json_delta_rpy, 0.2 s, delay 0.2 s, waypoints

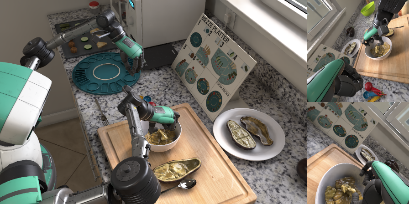R 539 31 98, 13 0 -99, 99 -1 13, 29, tips 16 16 107, 16 77 108, 6 43 74, -10 41 66, -21 39 59. L 500 258 210, 1 -1 -100, -65 76 -1, 0, tips 15 -41 124, 21 -51 126, 4 -50 125, -12 -51 122, -28 -53 109. Base. Camera 191 -708 973, 28 68 -67, 92 -38 0

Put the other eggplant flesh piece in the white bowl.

{"right": {"position": {"x": -3.7, "y": -30.8, "z": 27.8}, "rotation": {"roll": 0.1, "pitch": 0.1, "yaw": 0.5}, "thumb": {"thumb_x": -0.4, "thumb_y": 0.1, "thumb_z": 0.4}, "index": {"index_x": -0.1, "index_y": 0.2, "index_z": 0.0}, "middle": {"middle_x": -0.1, "middle_y": 0.1, "middle_z": -0.6}, "ring": {"ring_x": 0.0, "ring_y": 0.0, "ring_z": -0.8}, "little": {"little_x": 0.3, "little_y": 0.0, "little_z": -0.4}}, "left": {"position": {"x": 0.5, "y": -0.7, "z": -0.1}, "rotation": {"roll": 0.1, "pitch": 0.0, "yaw": 0.3}, "thumb": {"thumb_x": 0.0, "thumb_y": -3.0, "thumb_z": -1.0}, "index": {"index_x": -0.2, "index_y": 3.8, "index_z": -1.4}, "middle": {"middle_x": 0.1, "middle_y": 1.4, "middle_z": -0.7}, "ring": {"ring_x": 0.0, "ring_y": -0.2, "ring_z": 0.0}, "little": {"little_x": 0.1, "little_y": -0.7, "little_z": 0.0}}, "base": {"forward": 0.1, "left": -0.2, "turn_left": 0.0}}
